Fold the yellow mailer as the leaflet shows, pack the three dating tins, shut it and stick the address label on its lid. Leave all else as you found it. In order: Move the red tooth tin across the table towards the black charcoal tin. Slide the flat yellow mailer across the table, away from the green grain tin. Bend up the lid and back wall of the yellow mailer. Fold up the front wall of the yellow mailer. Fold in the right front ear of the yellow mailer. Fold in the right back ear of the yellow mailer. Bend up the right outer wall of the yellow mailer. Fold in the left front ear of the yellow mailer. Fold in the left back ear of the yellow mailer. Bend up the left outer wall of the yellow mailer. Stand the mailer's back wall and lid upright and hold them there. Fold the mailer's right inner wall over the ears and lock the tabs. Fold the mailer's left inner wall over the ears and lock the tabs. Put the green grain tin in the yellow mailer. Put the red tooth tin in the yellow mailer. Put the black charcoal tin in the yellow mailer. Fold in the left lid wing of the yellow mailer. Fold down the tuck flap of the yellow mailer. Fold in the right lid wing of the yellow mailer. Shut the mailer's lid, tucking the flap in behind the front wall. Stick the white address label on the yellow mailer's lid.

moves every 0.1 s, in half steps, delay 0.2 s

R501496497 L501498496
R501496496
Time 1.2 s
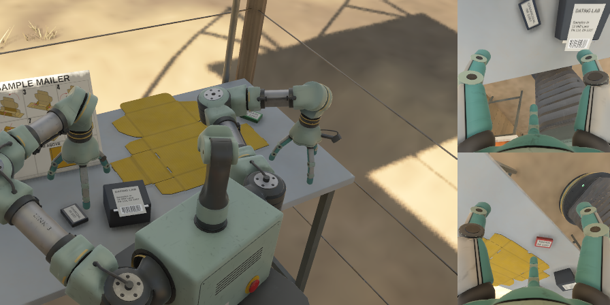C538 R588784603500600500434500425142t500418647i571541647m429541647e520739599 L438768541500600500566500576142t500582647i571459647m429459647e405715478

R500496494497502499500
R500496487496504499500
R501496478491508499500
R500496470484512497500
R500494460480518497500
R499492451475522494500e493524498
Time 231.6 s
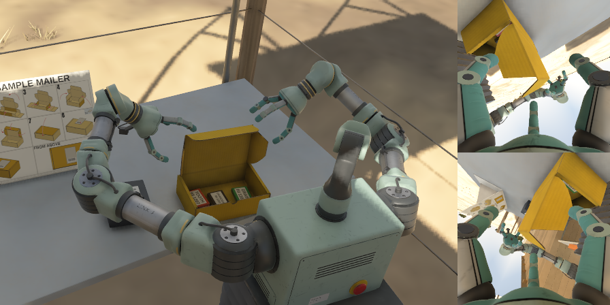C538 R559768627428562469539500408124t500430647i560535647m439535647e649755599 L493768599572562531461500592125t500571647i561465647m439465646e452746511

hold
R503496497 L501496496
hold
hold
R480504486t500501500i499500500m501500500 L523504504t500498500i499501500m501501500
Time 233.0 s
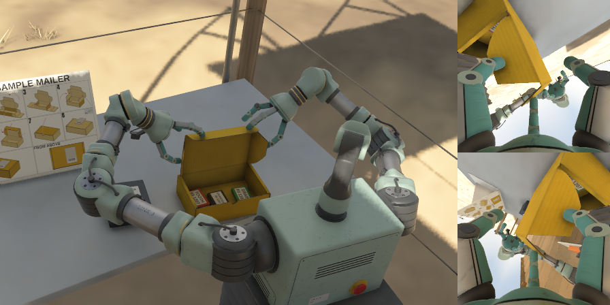C538 R552772622429563470539500408104t500440647i552530647m448530647e647759599 L501772600572563531460501592105t500561647i552470647m448470647e453750512

R501514480504498488500t500505500i492495500m509495500 L513512484493502511500t500496500i494503500m507504500
R501512480502496489500t500506500m500501500 L513512484493502511500t500496500i494503500m506503500
R501512478497500492500t500506500m498501500 L514512486495502504500t500495500m506503500
R499514479492502501500t500509500i493496500 L517512488496500495500t500495500i495502500m506503500
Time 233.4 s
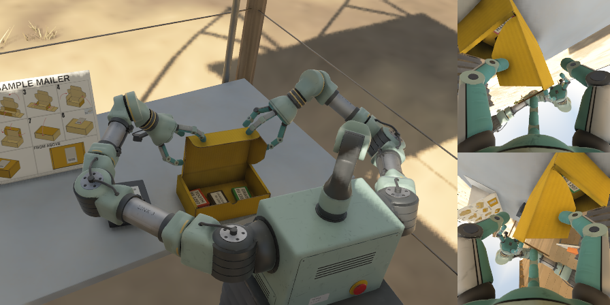C538 R553774619432567470540499408090t500448647i546526647m453527647e647758599 L503774598569566529461501592094t500557647i547474647m453473647e453749512

R499514479488504507500t500501500i498500500m503498500 L517514488495498487500t500496500i495502500m506503500
R497514480483504512500t500503499i493497499m510495499 L517514489498494482500t500494499i494503499m507504499
R498510482482506515500t500505499i491496498m513493499 L517514489496494478500t500495499i494503499m507504499
R498508482480506516500i492496499m509495500 L516510490498494477500
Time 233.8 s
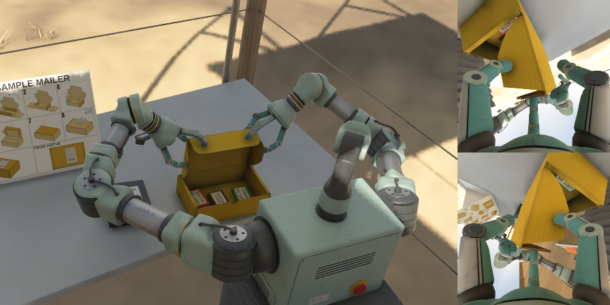C538 R552777616433567468540496408081t500456647i540522647m452527647e648760598 L505776596570567527461504592082t500551647i542477647m458476647e453750512

Rt500506499i493497499m508496499 L512506491498494482500t500493500i493503500m508505500
Rt500505499i493497499m507496499 Lt500493500i494503500m508504500
Rt500505500i494497499m507496499 L506500498501498496500t500494499i494503499m508504499
R501498496 Lt500494499i493503499m508504499
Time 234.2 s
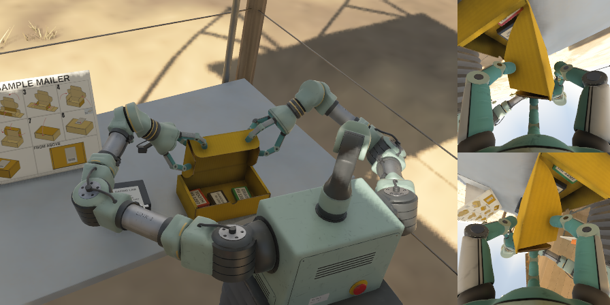C538 R552778614428559464538490408064t500461646i533518646m462522646e650766597 L507778595576559528459510591070t500545646i536480646m463479646e452755509

Lt500495500i493503499m508503499
Rt500504500i494497500m505497500 Lt500496500m508503499
Rt500505500
Rt500505499
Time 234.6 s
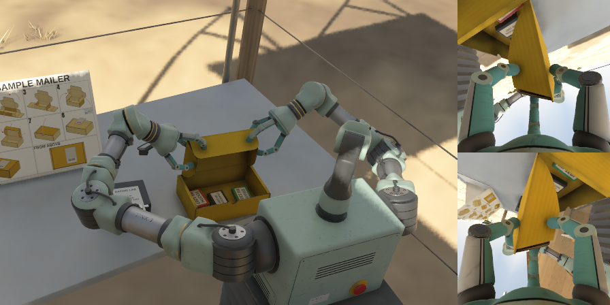C538 R552778613427558464537490408055t500465646i530516645m467519646e650767596 L508778595577557528459511590056t500537645i531483646m467483646e452756509

Rt500507499i495497499m505497499
R501500496m506496499 L501500496
R503504486508496504500t500505499m504496499 L506504487508504504500
R508508476515492507500t500503500i499499500m502497500 L511508477515510507500
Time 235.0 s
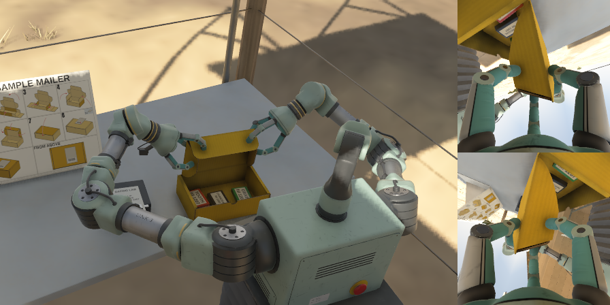C538 R552778613427558464537490408050t500467646i527515646m469518646e650767596 L508778595577557528459511590053t500535646i529483646m469483646e452756509

R509514467521488510500t500502499i500499500m501497499 L514514469523514511500
R510516462525486510500t500501500i502500501m500497500 L516516467526516512500
R510520462527484509500i502501501m500498500e518528485 L516520467528516511500
R510522464528484511500t500501500i502502501e518526485 L516522467528516513500t500496500i496502499m508504499
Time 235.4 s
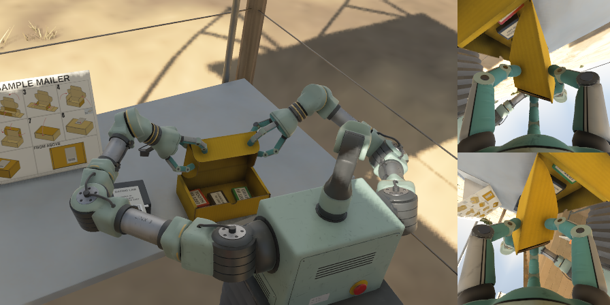C538 R553779611426558465540496409049t500468646i526515646m469519646e652768595 L509779592577558529462505592053t500535646i528484645m469483646e451758507

R510524464527484509500t500501500i500501500m500499500 L516524469526516514500
R509526465529484509500i500501500 L516526469527514516500
R509526467529484509500m499499500 L517528470527514516500
R508528469531486508500t500501500i501501500 L515530471527514516500m508505498
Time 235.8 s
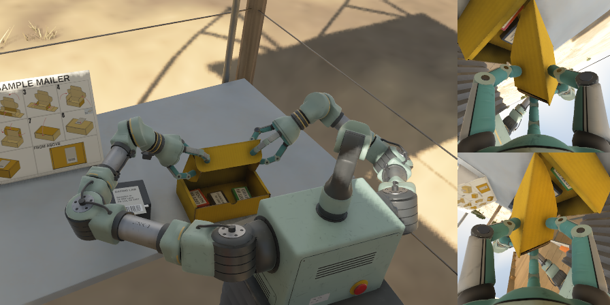C538 R554782606426559467547511413051t500467646i528516646m469519647e656771593 L511782588575558531470489595051t500534646i527484645m469483646e450760502

R508530469531488510500 L516532473530512517500m508506498
R509528471531492510500 L514532476530508517500
R507520478524496508500m500499500 L510524481
Ri499500500m501499500 L507514489514502508500t500497499i497502499m508508497
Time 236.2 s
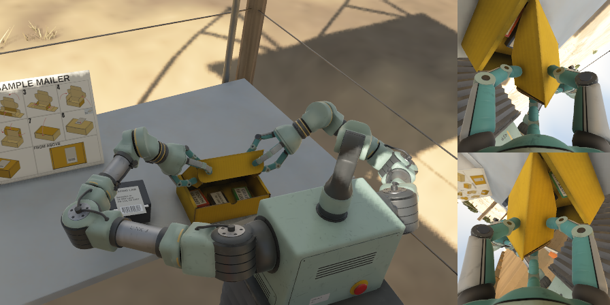C538 R556787602426560471553527419053t500467647i528516646m468519647e660774591 L513787583573560534478473594050t500534646i527485645m470482646e448762497

Rt500502500
R501500497i498499500m502499500
hold
Ri499499500m501499500
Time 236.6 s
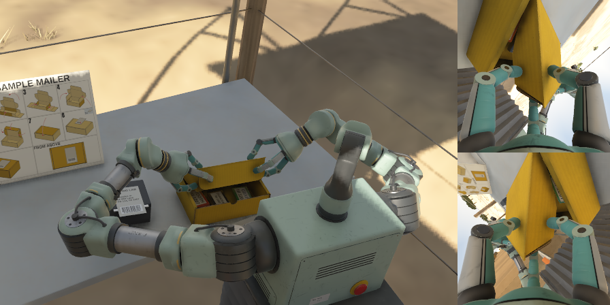C538 R557789599424560476553537424053t500467647i529517647m468519647e663776589 L514789581570560539481463591050t500534646i526485645m470482646e447764494

R501500497502500499500 Lt500494499i495502499m510510496
R502502495508500493500 L503504497500500511500t500490497i490504497m514513494
R503506490518500485500t500501500m500500499 L505506492502500523500i490505497m515513494
R504508488526500478500i500500499m501500500 L507510489502500533500t500487497i490505497m517515493
R505510485529502475500t500499500i501500500m501500500 L508510486501498538500t500487497m518517492
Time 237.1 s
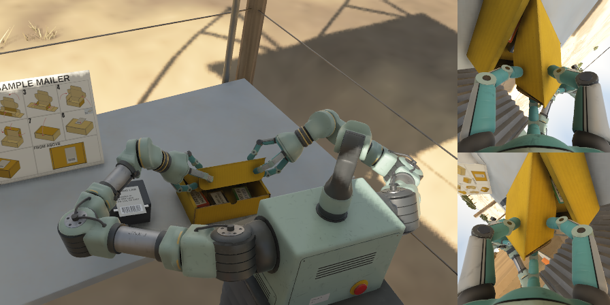C538 R557790599424561477553537424053t500467647i528516647m468519647e663776588 L514790581570560539482463591048t500533645i524486644m471482646e447764493

R505510485531502474500t500499500i501500500m500499500 L508512486502498540500t500486496i496503499
R505510485531504474500t500501500m500499500 L508514486502496540500t500487496i498502500m516517492
R505510485531504474500t500501500 L508514486502496542500t500489497i502500501m513517493
R503510486530504476500 L507514489502494540500t500491497i503499501m510516494
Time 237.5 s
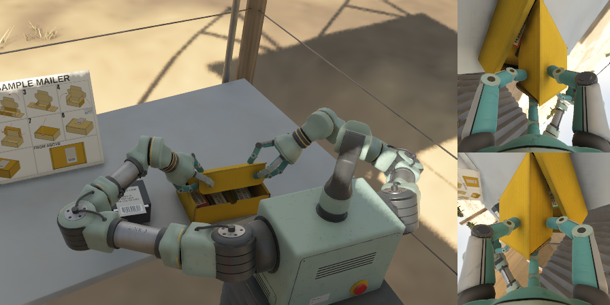C538 R558792598432572487558541429054t500466647i529516646m468519647e662771591 L515792579558571540488459590041t500533646i517489643m472483646e447759495

R502506489522504484500 L505508492502496529500t500492498i504498501m509514495
R502504493514502491500 Lt500493498i503498501m508512496
Lt500490498i496502498m510511496
R501498497 Lt500489497i493504497m512512495
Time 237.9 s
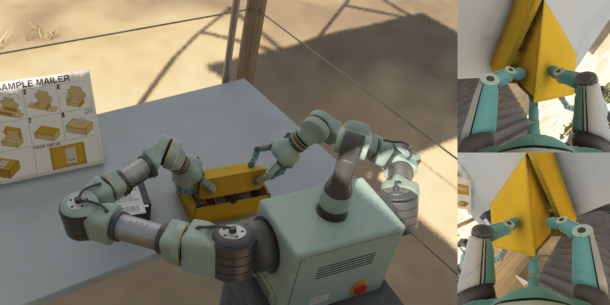C538 R558794596442581500562544435054t500466647i529516646m468519647e660766594 L515794578542581542495456589044t500533646i521488645m472484646e447755498

Li495503498m512513494
Lt500491498i499501500m510513495
R501498497501500497500t500500499i501501500m499501500 L501500497499498504500t500490497m511513495
R502506493512504491500 L504508494501496515500t500491498i501500500m509512496
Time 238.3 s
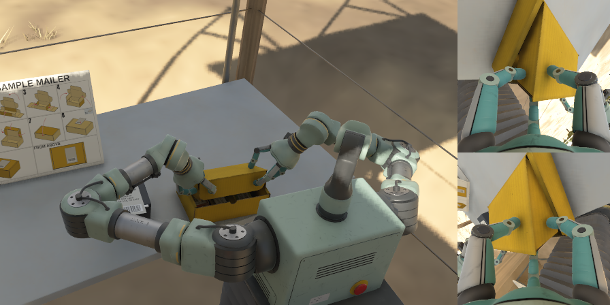C538 R559794596443582502562545436054t500466647i529516646m467519647e659766594 L515794578539582543496455589043t500533646i520488644m472484646e447754499

R504512488524506485500m501500500 L505514492504492528500t500495499i505498501m506507498
R503518484533510479500t500499500m502499500 L509522488507490538500
R505520483539512477500 L508524486509488543500i501500500
R503522484539514477500i501501500m502499500 L509526488511486543500i498501500m507507498
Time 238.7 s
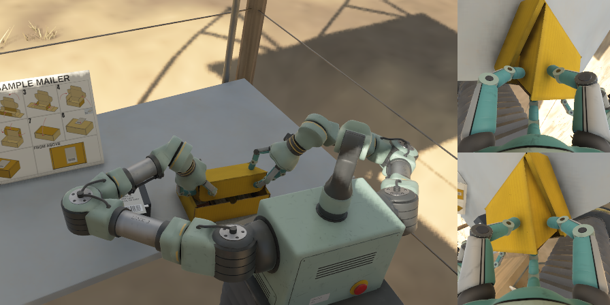C538 R559795595447585509563546437055t500466646i530517646m467519647e658765595 L516796577532584544498454589046t500533646i523487645m472484646e448753500

R503522484537514478500t500495500i505503500m497502500 L509524488509486542500t500496499i499500500m504505498
R506514483518510474500t500494500i506504500m496502500 L507512489495490532500t500499500m501501500
R509506484499504468500t500496500i503502500m497502500 L502498489473494520500t500501500i501500500m499499500
R510500486480502463500t500497500i503502500m497502500 L500494487457498511500t500502500i502499500m498499500
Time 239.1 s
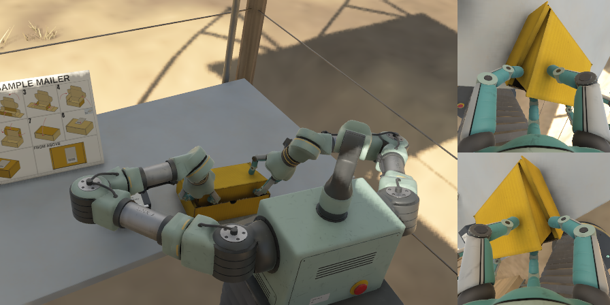C538 R560799594459587529565550442059t500463646i532518647m468519647e650761598 L516800575510586550503449586046t500534646i525486645m473485646e451751507

R508502486470500458500m498501500 L502498489447500507500t500501500i503499500m498499500
R506504487463500456500 L505506490444500503500
R502508489463500456500 L505512492444500503500i501499500
R501512491463500456500 L504516494444500503500
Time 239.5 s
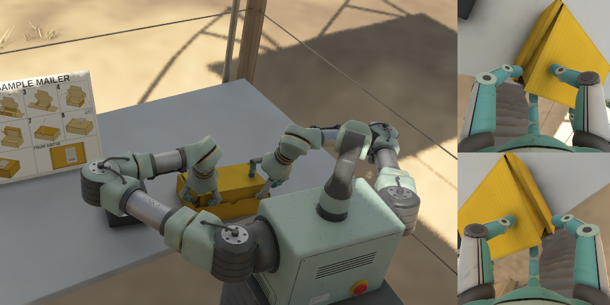C538 R561800592477595522572531438067t500458646i536521647m464521647e642755600 L516800573503595532505468595053t500538647i527485645m470482647e455745516

R498514494464500460500 L505518496446500503500t500498499
R499510496475500471500 L503512497460500502500
R501500497 L501502497t500498499
R513476500493502492500 L492476490
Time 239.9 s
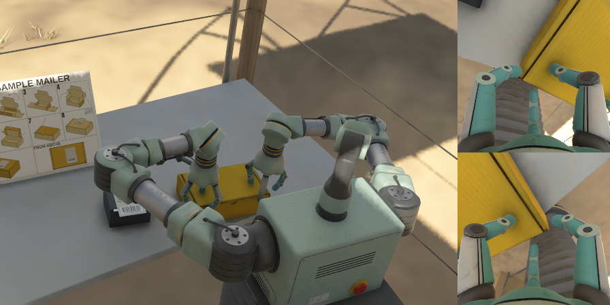C538 R562803590499600502576502435068t500458646i536521647m464521647e632750602 L517803572501600503505497600053t500537646i527485645m470482647e461741524

R530452502 L477452478
R562430505 L453430460i503499500
R585424505500500500500 L435424445500500500500t500500501i504498501m499500500
R576442504 L445442450
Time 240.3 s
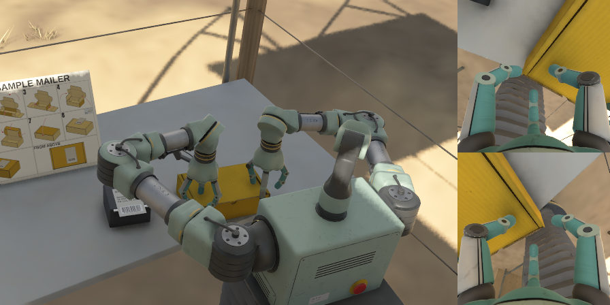C538 R564799590505600497575495434067t500458646i536521647m464521647e630748602 L515800570501600496505504600052t500536646i527485645m470482647e463738526

L464466466i502498501
L486486484
Li501499500
Lt500501500
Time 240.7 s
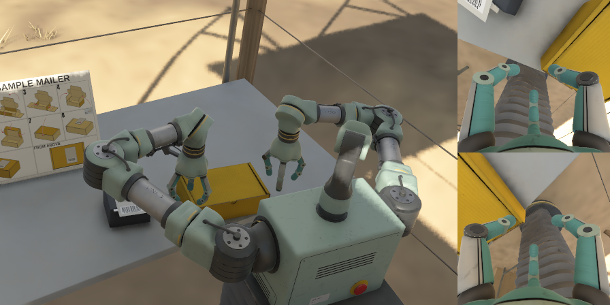C538 R575791591504600497575495434067t500458646i536521647m464521647e641741601 L507791564501600496505504600055t500536646i531483646m469482647e456732517

hold
B499501500
B492505500
B479514500
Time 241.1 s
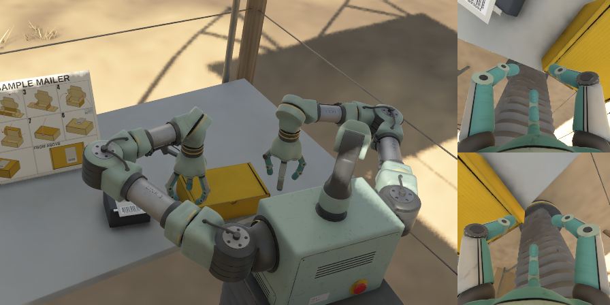C538 R575791591504600497575495434067t500458646i536521647m464521647e642741601 L506791564501600496505504600057t500537646i531482646m469482647e456732517

B467522499
R498490484 B461527499
B463525500
B472518500
